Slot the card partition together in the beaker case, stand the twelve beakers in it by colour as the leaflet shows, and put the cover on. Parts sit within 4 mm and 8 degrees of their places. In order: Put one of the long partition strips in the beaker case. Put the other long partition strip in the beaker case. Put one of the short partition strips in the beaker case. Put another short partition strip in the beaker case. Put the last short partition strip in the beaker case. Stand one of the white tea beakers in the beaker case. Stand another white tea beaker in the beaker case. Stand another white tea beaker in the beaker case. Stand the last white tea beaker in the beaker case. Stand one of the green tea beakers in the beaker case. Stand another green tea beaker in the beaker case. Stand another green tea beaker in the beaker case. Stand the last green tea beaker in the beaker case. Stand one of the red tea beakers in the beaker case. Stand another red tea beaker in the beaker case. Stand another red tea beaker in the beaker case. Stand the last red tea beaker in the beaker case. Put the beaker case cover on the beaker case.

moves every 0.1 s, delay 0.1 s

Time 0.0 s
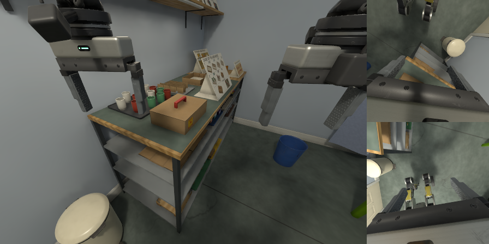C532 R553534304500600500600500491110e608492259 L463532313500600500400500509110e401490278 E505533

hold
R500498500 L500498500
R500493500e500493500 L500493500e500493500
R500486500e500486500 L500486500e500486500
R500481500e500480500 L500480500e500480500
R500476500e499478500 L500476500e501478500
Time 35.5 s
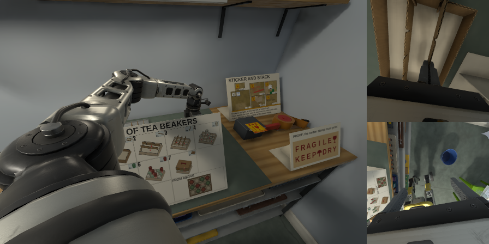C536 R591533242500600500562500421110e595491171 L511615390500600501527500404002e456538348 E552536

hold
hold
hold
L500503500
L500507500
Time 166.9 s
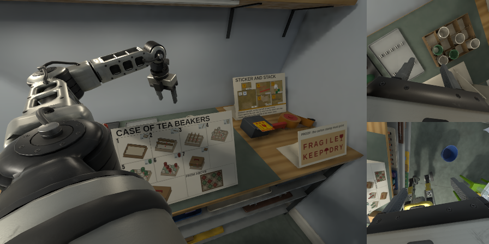C536 R591533242500600500562500421110e596492171 L478572391512596526591500458066e417531330 E552536

L449519493502500499500e470501465
L449519493502500499500
L449519493
L448519493502500500500
L449519493502500499500
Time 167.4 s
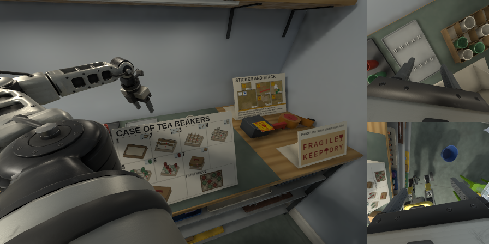C536 R590533242500600500562500421110e596492172 L451583387514595529591500458066e402531311 E552536

L448519492502500499500e487505471
L449519493502499499500e488508472
L449519493e492509475
L449519493502500499500e494510479
L449519493e495510480
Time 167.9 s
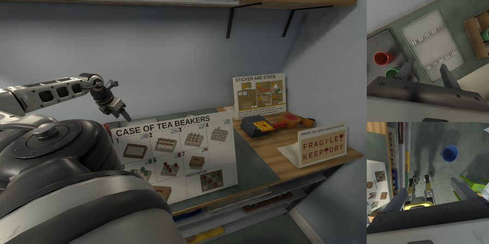C536 R591533242500600500562500421110e596492171 L423593383515593533591500459066e396534296 E552536

L450518493502500500500e497512485
L451518493502500500500
L457517494502500499500
L466517495
L481514497
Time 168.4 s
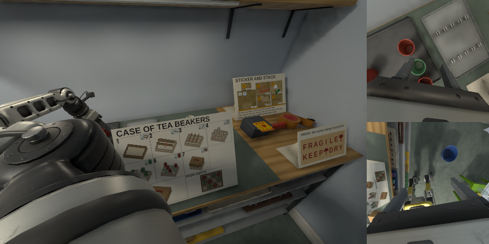C536 R590533242500600500562500421110e596492171 L397603379517592536591500458066e394540288 E552536

L493512499
L499507500
hold
hold
hold
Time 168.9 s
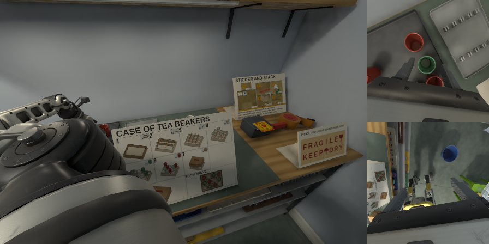C536 R591533242500600500562500421110e596492171 L392608378517592536591500458066e394543288 E552536

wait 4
L500505500
L500510500501500500500
L500515500
L500518500
L500515500
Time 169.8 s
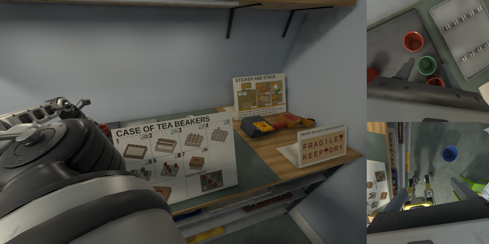C536 R590533242500600500562500421110e596492171 L392612378517591537591500458066e395544289 E552536

L500510500e501507502
Le501506499
hold
L500500500
hold
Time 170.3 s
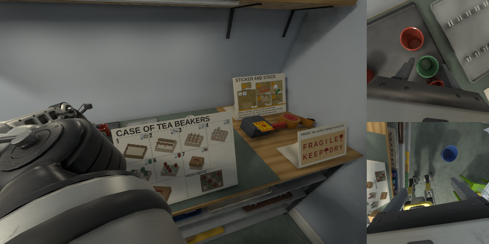C536 R590533242500600500562500421110e596492171 L392616378517591537591500458066e395547289 E552536

L500500500500500500482
hold
hold
L500500500500500500497
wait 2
L500492500
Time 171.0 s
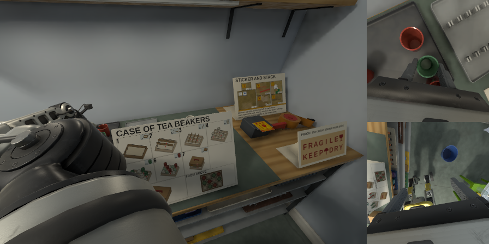C536 R590533242500600500562500421110e596492171 L392616378517591537591500458050e395547289 E552536

L500482500
L500467500
L501456500
L510454503e497481497
L521461507e499486501
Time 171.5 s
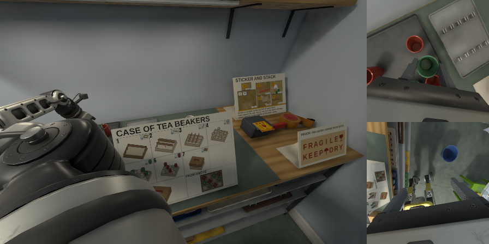C536 R591533242500600500562500421110e596492171 L393601378517591537591500458050e394541288 E552536

L535477511500501500500
L546492515
L551500516500501500500
L552501516e506496523
L552500516500501500500e508500526
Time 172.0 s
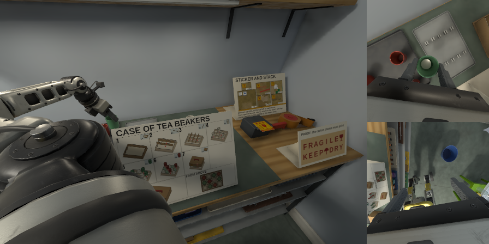C536 R590533242500600500562500421110e596492171 L414593385517591537590500457050e395534293 E552536

L552500517
L551500517500501499500
L551500516500501499500
L551499516500501500500
L551499516500501500500e518500533
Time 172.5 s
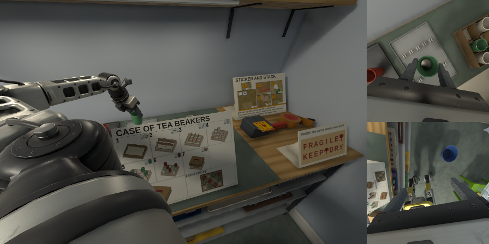C536 R591533242500600500562500421110e596492171 L442593394518591536590500456050e400533308 E552536

L551499516500501500500e522502533
L551500516e525502533
L551500516501502500500e528501532
L551500516e530502531
L551499516500501500500
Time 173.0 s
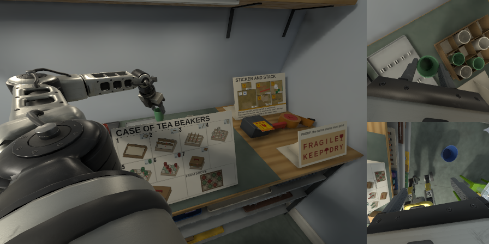C536 R590533242500600500562500421110e596492171 L469593403519591536589500454050e413533326 E552536

L551499516
L551499516500501500500
L551500516
L551500516500501500500
L551500516e547499520
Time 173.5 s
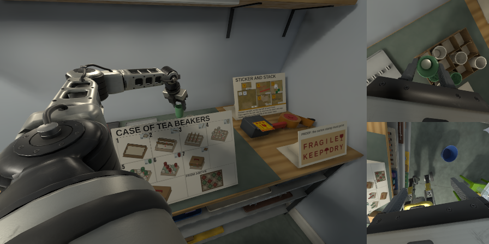C536 R591533242500600500562500421110e596492171 L496593412519592535588500453050e433534341 E552536

L551499516501501499500
L549499515
L542503512500501500500
L533506510
L519508507
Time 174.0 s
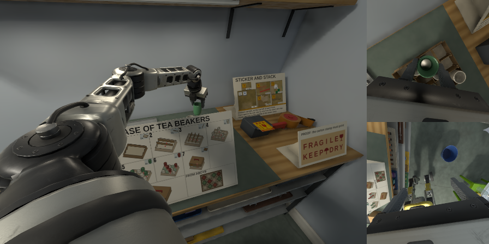C536 R590533242500600500562500421110e596492171 L521594420520592535587500451050e458535348 E552536

L507509503
L501506501
hold
hold
hold
L499508500
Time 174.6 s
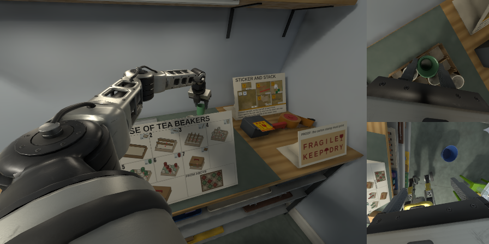C536 R590533242500600500562500421110e596492171 L525597421520591535587500451050e465537349 E552536

L499518500501501500500
L500527500
L500531500500500500500
L501529500
L500523500
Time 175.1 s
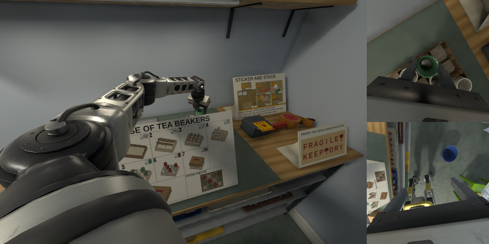C536 R591533242500600500562500421110e596492171 L525607421520591535587500451050e467541349 E552536

L500516500
L500511499
L500505500
hold
hold
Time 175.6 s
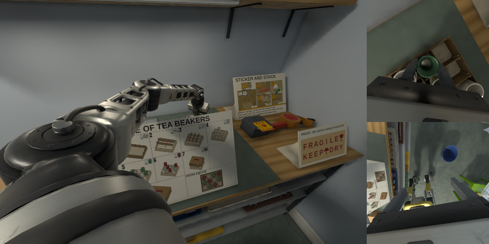C536 R590533242500600500562500421110e596492171 L525615421520591535587500451050e469545348 E552536

hold
L500500500500500500516
hold
hold
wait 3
L500492500
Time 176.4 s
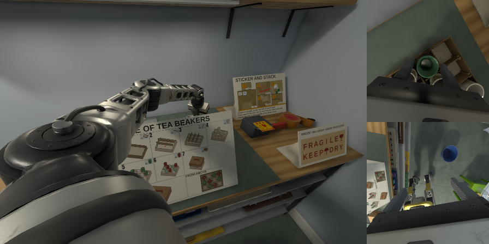C536 R590533242500600500562500421110e596492172 L525615421520591535587500451066e469545348 E552536

L498483499
L489474495500502500500
L478472491500504500500
L464481486500505500500
L456493481500506500500
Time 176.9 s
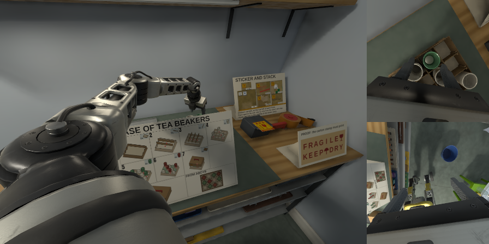C536 R591533242500600500562500421110e596492172 L518605418522591535585500448066e460540348 E552536

L452500480500507500500
L451501479499508500500
L451500479499508500500
L451500480500508500500
L452500480500508500500
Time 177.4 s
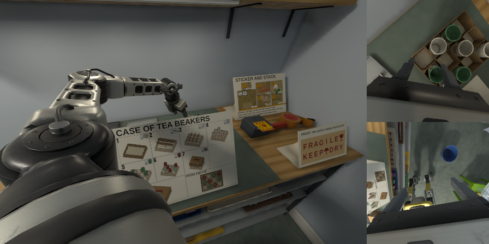C536 R591533242500600500562500421110e596492171 L493604407526591532577500437066e432536340 E552536

L452501479499508500500
Re500500499 L452500479499507500500e466493472
L451500480500507500500e468495470
L451500480500508500500e471497470
L451501479499508500500
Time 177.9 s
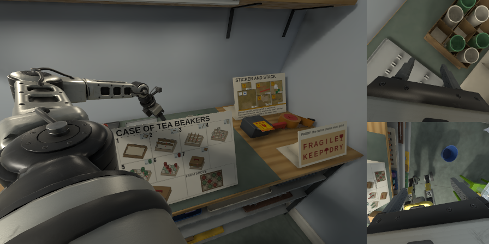C536 R591533242500600500562500421110e596492171 L467604396530591528568500427066e413532326 E552536

L452501479499507500500
L451501479500507500500
L451500479500508500500
L451500480500508501500e484504470
L451500480500508501500e487506473
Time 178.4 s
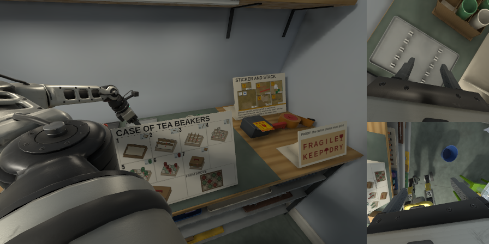C536 R591533242500600500562500421110e596492172 L441604385534591523557500418066e401530309 E552536

L451500480500508500500e489506474
L451500479500508500500e490507476
L452500479500507500500
L451500479500507500500
L451501480499508500500
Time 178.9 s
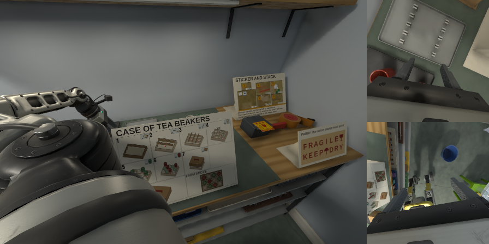C536 R591533242500600500562500421110e596492171 L415604374537591519545500411066e395533295 E552536

L451501480499508501500
L452500480500508501500
L452500479500507500500e499509497
L454500480500507500500
L460502484500506500500
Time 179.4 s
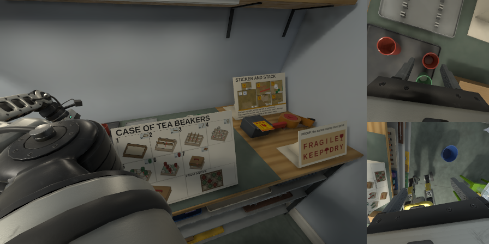C536 R591532242500600500562500421110e596491172 L389604362539591513533500406066e394535290 E552536

L468504487500505501500
L481508492500503501500
L493510497
L499507500
hold
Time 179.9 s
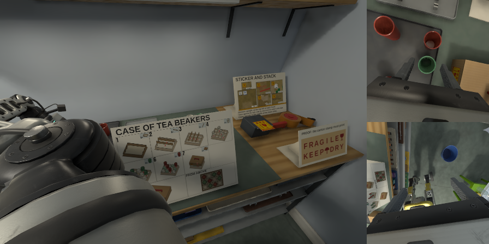C536 R591532242500600500562500421110e596491172 L378607358539591511527500404066e395539293 E552536

hold
hold
L500505500
L500510500
L500516500
L500518500
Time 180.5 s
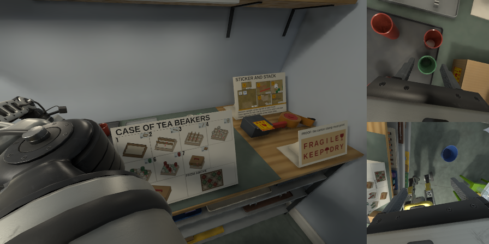C536 R591532242500600500562500421110e596491172 L377609357539591511527500404066e395540294 E552536

L500515500
L501509501500501500500
L500504500
L500501500
hold
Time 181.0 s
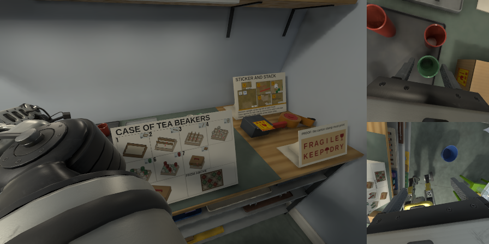C536 R591532242500600500562500421110e596491172 L378615358539591511526500403066e396544296 E552536

hold
L500500500500500500482
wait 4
L500500500500500500495
hold
hold
L500492500
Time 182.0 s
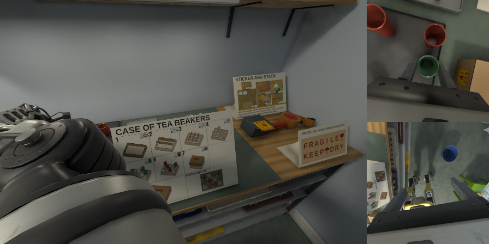C536 R591532242500600500562500421110e596491172 L378615358539591511526500403051e396544296 E552536

L500482500
L500467500
L501455501
L506454508500499500500
L514461518500498500500
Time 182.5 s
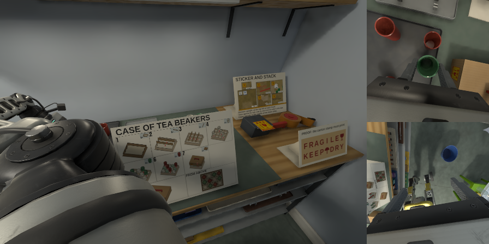C536 R591532242500600500562500421110e596491172 L378602358539591511526500403051e395536293 E552536

L523478531500498499500
L530493539500497499500
L534500543500496500500
L535500542500496500500e511503527
L535499541500497500500e513505528
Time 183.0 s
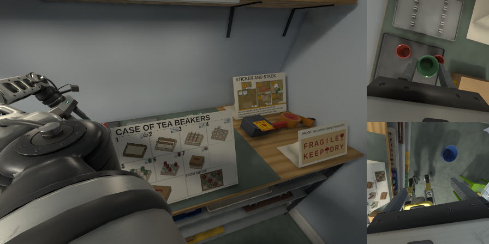C536 R590532242500600500562500421110e596491172 L390592374539591512531500405051e398531302 E552536

L536500541501497500500
L538500539501496500500
L539500537500496500500
L540499536500496500500
L542500535500496500500
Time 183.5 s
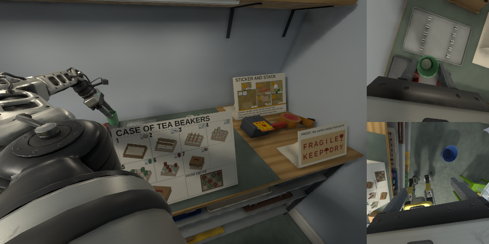C536 R590533242500600500562500421110e596492172 L410593395538591515537500407051e406533318 E552536

L543500533501496500500
L544500531501495500500
L545500529500495500500
L546500528500495500500
L548499526500495500500
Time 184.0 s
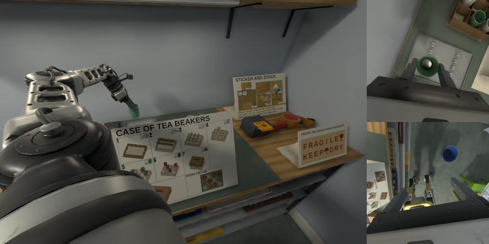C536 R591533242500600500562500421110e596492172 L433593413537591518544500410051e419533331 E552536

L549499523500495500500
L549500520501495500500
L550500518501495500500
L551500515500495500500
L553499512500494500500e528498513
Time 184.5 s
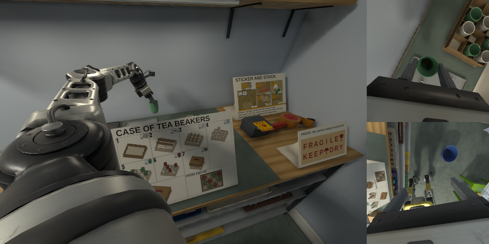C536 R591533242500600500562500421110e596492171 L459593425535591521553500415051e434535341 E552536

L553499509500494500500e526496510
L553499505501494500500
L553500502500493500500
L553500498500493500500
L553500494500493500500
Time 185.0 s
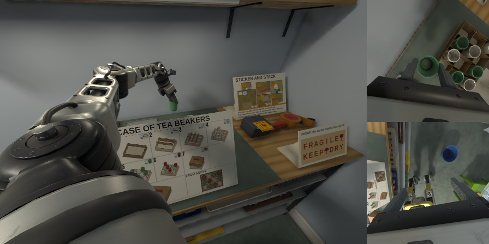C536 R591533242500600500562500421110e596492171 L487593429532591525562500422051e448534347 E552536

L552499490500492500500
L551499487500492500500
L551499483500491499500
L550500480500491499500
L548500477500490500500
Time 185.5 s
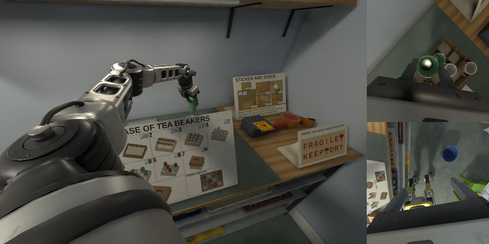C536 R590533242500600500562500421110e596492171 L515593423528591530573500431051e459532349 E552536

L547499476500489500500
L545500476500489500500e527492500
L538503481500490500500e528493499
L530505488500491500500
L517509494500494499500
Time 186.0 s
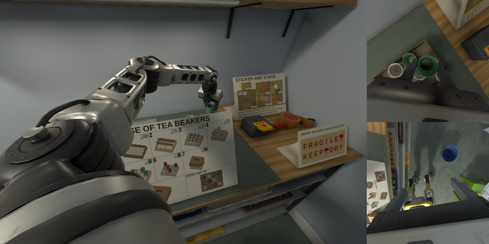C536 R590533242500600500562500421110e596492172 L539593412522591534584500446051e471529349 E552536

L506511498
L500507499
L500501500500500500500
L500499500
hold
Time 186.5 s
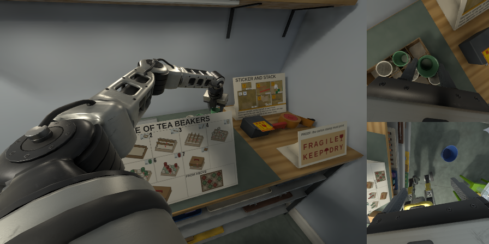C536 R590533242500600500562500421110e596492171 L544597410521591536587500451051e476531348 E552536

L500501500
L500508500
L501517499
L500526499
L500531500
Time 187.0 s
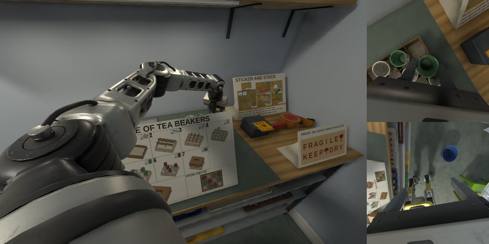C536 R591533242500600500562500421110e596492171 L544602410520591536587500450051e477532348 E552536

L500529500
L500523500
L500516500
L500512500
hold
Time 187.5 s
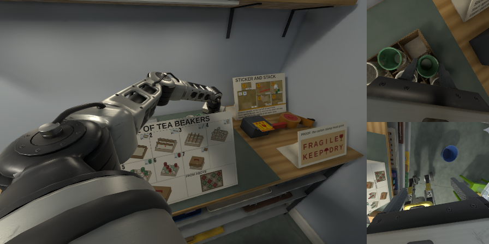C536 R591533242500600500562500421110e596492171 L544615410520591536587500451051e480539348 E552536

hold
hold
L499500500500500500515
hold
hold
hold
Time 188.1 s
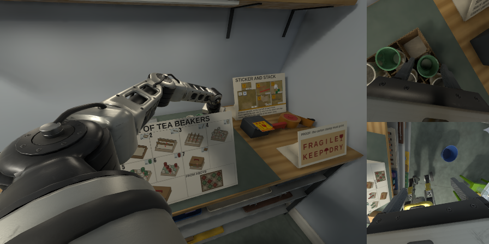C536 R591533242500600500562500421110e596492171 L544615410521591536587500451066e480540348 E552536

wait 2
L500492500
L498482500499499501500
L487474499
L473472497499498500500
L457482497499496501500
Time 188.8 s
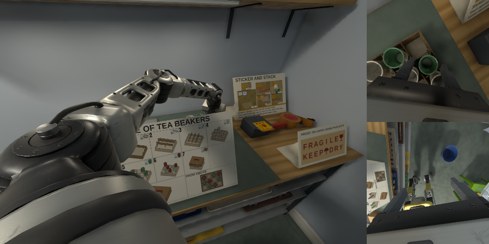C536 R590533242500600500562500421110e596492171 L542609410519592535587500451066e477536348 E552536

L449494496498496501500
L445500495498496501500
L444500495498496501500
L444501495498495501500
L444501495497495501500
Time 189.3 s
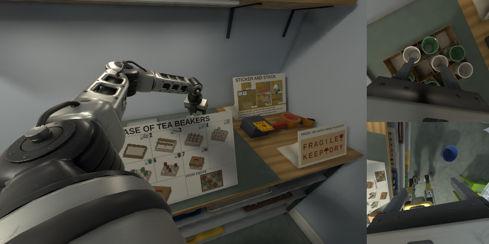C536 R591533242500600500562500421110e596492171 L515604407516593534591500458066e451532347 E552536

L445500495497496501500
L445500495498496501500
L445500495498495501500
L444500496498495501500
L444501496498496501500
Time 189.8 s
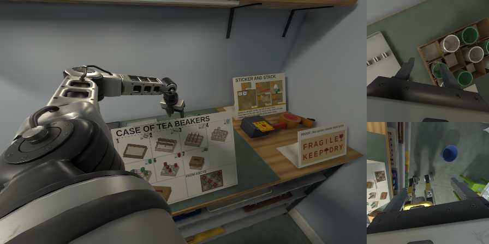C536 R591533242500600500562500421110e596492171 L486604404512594532594500466066e429534339 E552536

L445501495498496501500e471506477
L445500495497496501500e474508477
L445500495497495501500e476509477
L444501495498495501500
L444501495498496501500
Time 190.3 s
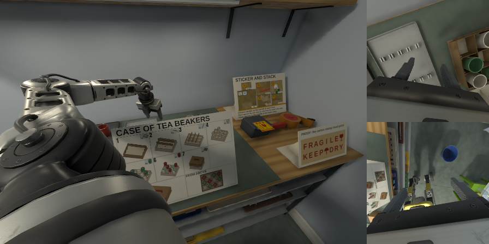C536 R591533242500600500562500421110e596492171 L456604402508596528596500473066e414537327 E552536

L445500495498496501500
L445500495498495500500e486505481
L444500495498495500500e488506482
L444501495498496501500e491506485
L445500495498496501500
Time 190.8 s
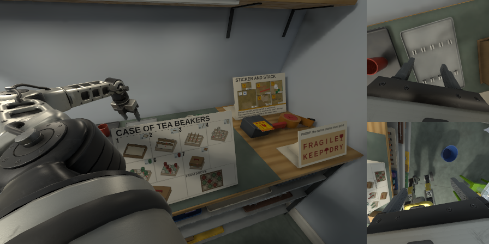C536 R590533242500600500562500421110e596492172 L426604399505597525598499481066e405539316 E552536

L445500495498495501500
L445500495498495501500
L447500496498496501500
L454502496498497500500e503504504
L463504497498497500500
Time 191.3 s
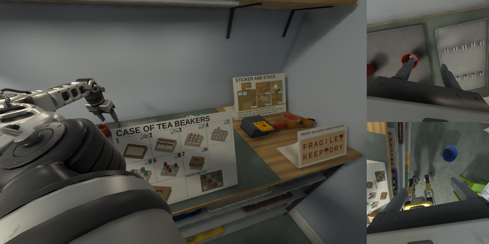C536 R591533242500600500562500421110e596492171 L397605396502598522599500489066e404540313 E552536

L478508498
L492509500500499501500
L499506500
L500502500
hold
